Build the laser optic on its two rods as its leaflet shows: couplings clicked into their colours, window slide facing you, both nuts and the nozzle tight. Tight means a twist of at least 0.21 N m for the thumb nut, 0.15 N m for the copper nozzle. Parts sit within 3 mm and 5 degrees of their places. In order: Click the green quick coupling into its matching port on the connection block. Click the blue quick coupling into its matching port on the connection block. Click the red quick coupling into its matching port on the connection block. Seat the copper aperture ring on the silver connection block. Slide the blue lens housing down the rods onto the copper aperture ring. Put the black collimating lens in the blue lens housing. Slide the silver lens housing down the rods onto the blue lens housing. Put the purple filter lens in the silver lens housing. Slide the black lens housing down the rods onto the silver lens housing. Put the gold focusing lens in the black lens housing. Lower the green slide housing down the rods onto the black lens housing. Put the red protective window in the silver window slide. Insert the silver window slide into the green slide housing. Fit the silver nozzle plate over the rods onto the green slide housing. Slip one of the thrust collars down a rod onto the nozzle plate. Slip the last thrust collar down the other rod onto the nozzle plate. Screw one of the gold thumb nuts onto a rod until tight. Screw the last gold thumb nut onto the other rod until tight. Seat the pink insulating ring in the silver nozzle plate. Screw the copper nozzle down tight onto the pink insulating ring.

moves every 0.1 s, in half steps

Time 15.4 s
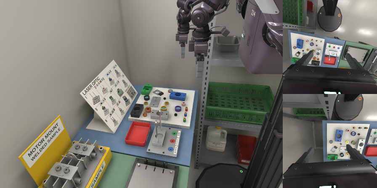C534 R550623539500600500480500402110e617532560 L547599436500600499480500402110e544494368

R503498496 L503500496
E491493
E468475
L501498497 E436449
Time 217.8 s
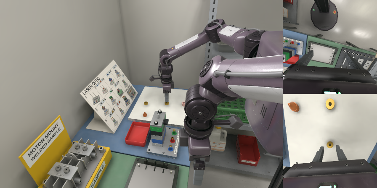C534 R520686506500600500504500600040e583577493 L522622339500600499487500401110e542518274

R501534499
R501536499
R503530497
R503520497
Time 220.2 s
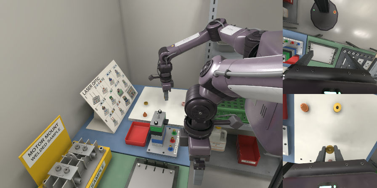C534 R518680502500600500498500600026e584576493 L522622339500600499487499401110e542518273

R483450421500470500500
R480448413500466500500
R477446407500464500500e470484497
R478446406499462499500e464484494
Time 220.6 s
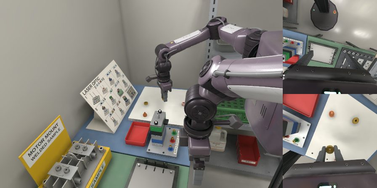C534 R513668482499600501471499596026e582573493 L522622339501600499487499401110e542517274

R478446406499462499500e462484491
R480446407500464500500e456484489
R477444407500464500500e447470483 Le499502501
R477448405499464499500e435456475
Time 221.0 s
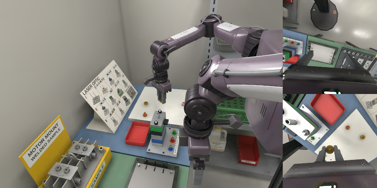C534 R509657464499600500449500586026e573568490 L522622339500600499487499401110e542517274

R478452403500464500500e432446467
R478462400500462500500e429440459
R478474403500462500500e431454454
R478484403500466500500e432472453
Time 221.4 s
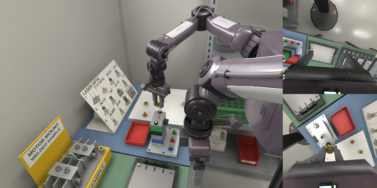C534 R503648441500600500424500565026e559557482 L522622339501600499487499401110e542517274

R478494406500468500500e433486451
R482502423500474500500e443492455
R487506444499480501500
R493514466499488501500
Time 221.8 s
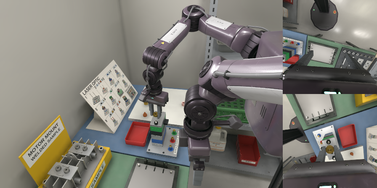C534 R498648424500600501413500549026e547555473 L521622338500600499487500401110e542518274

R501520484
R501516496500498500500
hold
hold
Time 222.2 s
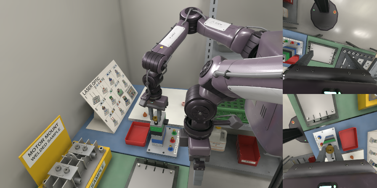C534 R498651422500600500411500546026e545556472 L522622339500600499487500401110e542518274

hold
R504500498
R506504500
R506506500
R503506500
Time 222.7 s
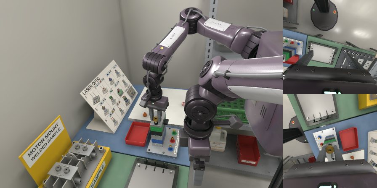C534 R498652422500600500411500546026e545557472 L522622339500600500487500401110e542518274

R501506499
R501506499
hold
R503500497497500500500
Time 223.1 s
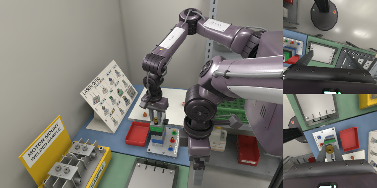C534 R498654422500600501411500546026e545557472 L522622339500600499487500401110e542518274

hold
hold
R503500497500546500500
R503500497500592500500
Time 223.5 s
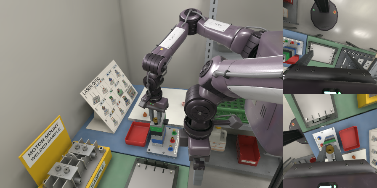C534 R498654422500600500418500558026e545558472 L522622339501600499487500401110e542518274

R503500497500610500500e497510500
R503500497500610500500e497496497
R504500496500610500500
R504500496500610500500e496502496
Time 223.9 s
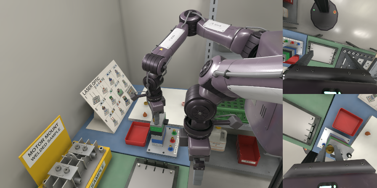C534 R498654422500600500487500599026e545559473 L522622339500600499487500401110e542518274

R504500496500610500500e497494497
R504500496500610500500
R504500496500610500500e496500496
R504500496500610500500e496492493
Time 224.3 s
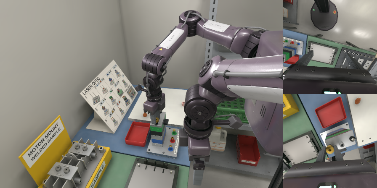C534 R498654423500600501564500576026e545559472 L522622339501600499487499401110e542518274

R504500496500612500500
R503500494500612500500e497502500
R503500494499610501500e497498497
R503500494499610501500
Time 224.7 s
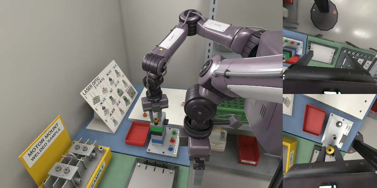C534 R498654423500600501599500513026e545558472 L522622339500600499487499401110e542517274

R503500494499610499500e497502497
R503500494499610499500e497494497
R503500494500610500500
R503500494500610500500e497508500
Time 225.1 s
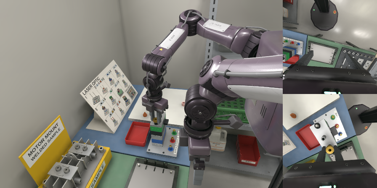C534 R498654423500600501570500428026e545559472 L522622339500600499487500401110e542517274

R501500496499610501500e497494494
R501500496499610501500
R501500496500610500500
R501500496500602500510e496514499
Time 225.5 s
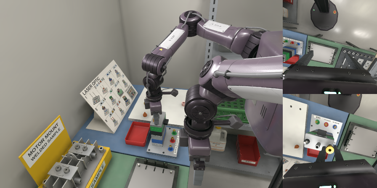C534 R498654422501600500494500400026e545560473 L522622339500600499487500401110e542518274

R501500496499564501509
hold
R501500496500504500500
R501498499
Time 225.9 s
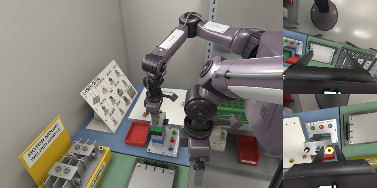C534 R498654422500600500466500406035e545561473 L522622339500600499487500401110e542518274

hold
hold
hold
hold
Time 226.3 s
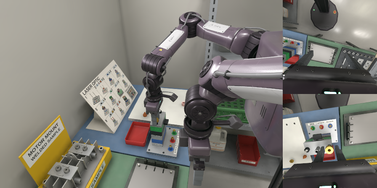C534 R498654422500600500466500406035e545561473 L522622339500600499487500401110e542518274

hold
R501498499500454500500
R501498499500408500500
R503498500500392500500e495480490
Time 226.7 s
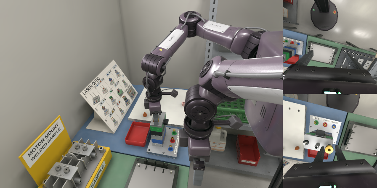C534 R498654422501600500509500400035e545560473 L522622339501600499487500401110e542518274

R503500500500392500500
R504498498500392500500
R503498500500392500500e495482490
R501498499499392501500
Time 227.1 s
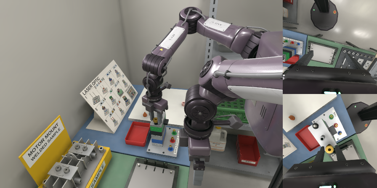C534 R498654422501600500579500439035e545556471 L522622339500600500487500401110e542518274

R501500499500392500500
R503500500500392500500e495484490
R503498500500392500500
R503498500501392501500e495478487
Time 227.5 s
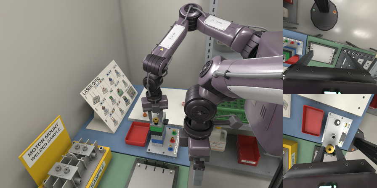C534 R498654422501600500599499517035e545552470 L522622339501600499487500401110e542518274

R503498500500392500500e497494494
R501498499499392501500
R503500500500392500500
R501498499500390500500e496500496
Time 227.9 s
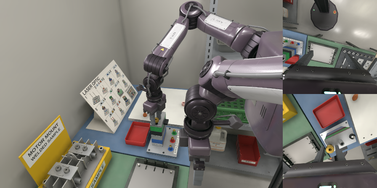C534 R498654422500600500563500577035e545550469 L522622339501600499487500401110e542518274

R501498499500392500500
R503498500500392500500e499504501
R503498500500392500500
R503500500500392500500e499500499
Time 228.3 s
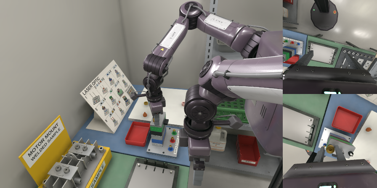C534 R498654422500600500476500597035e545550469 L522622339501600499487500401110e542517274

R501500499499392501500e499508501
R501498499500392500500
R503498500500392500500e497500497
R501498499500392500500
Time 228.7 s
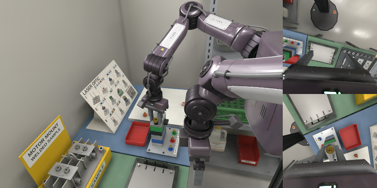C534 R498654422500600500413500549035e545550469 L522622339501600500487500401110e542518274

R501498499500392500500e497500497
R501498499500390500500e497506500
R503500500500392500500
R503500500500392500500
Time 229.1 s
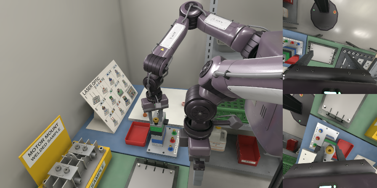C534 R498654422500600500405500469035e545550469 L522622339501600499487500401110e542518274

R504498498500400500500
R503498500500438500500
R501498499500478500500
hold
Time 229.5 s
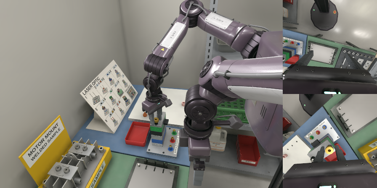C534 R498654422500600500424500435035e544548467 L522622339500600500487500401110e542518274

R503498500500500500465
hold
hold
hold
hold
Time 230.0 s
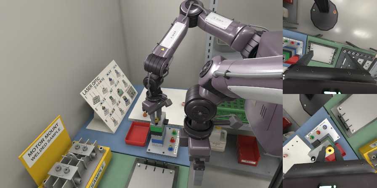C534 R498654422500600500424500435026e545548468 L522622339500600499487500401110e542518274

hold
hold
hold
R500498497499546501500
R500498497499592501500
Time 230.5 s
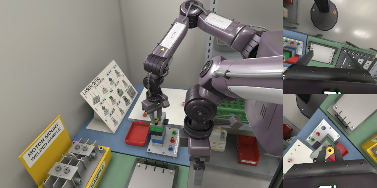C534 R498654422500600500411500455026e545548468 L522622339500600499487500401110e542518274

R501498499500608500500
R501498499500608500500
R501498499500608500500e500518508
R503498497500608500500
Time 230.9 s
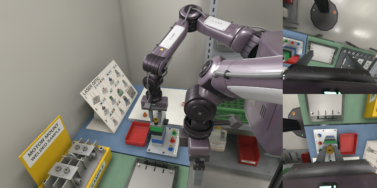C534 R498654422500600500406500535026e545553470 L521622339501600499487500401110e542518274

R504498498501608501500
R504498498500608500500
R504498498500608500500e499512501
R506498497500610500500
